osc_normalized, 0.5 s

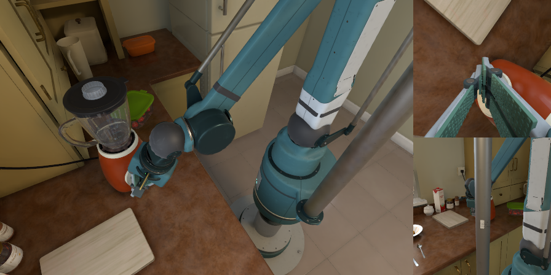R 537 336 82, 45 3 -89, 89 -2 45, 0. Camera 224 622 741, 18 -63 -75, -96 -27 0

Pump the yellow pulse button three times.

[0.056, -0.023, -0.010, 0.000, 0.000, 0.000, 1.00]
